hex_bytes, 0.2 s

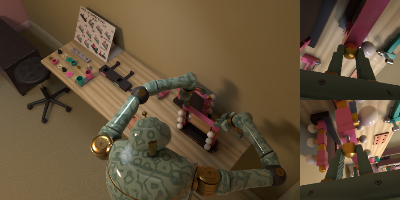R 329 1360 823, -45 79 42, -69 -1 -72, 24. L 171 1372 972, -1 100 0, -47 0 -88, 24. Base. Camera 1641, -3 81 59, 100 3 0

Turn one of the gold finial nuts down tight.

81480080280D7197F6FFF7FE7F97FB8047FBD18FFF800800800
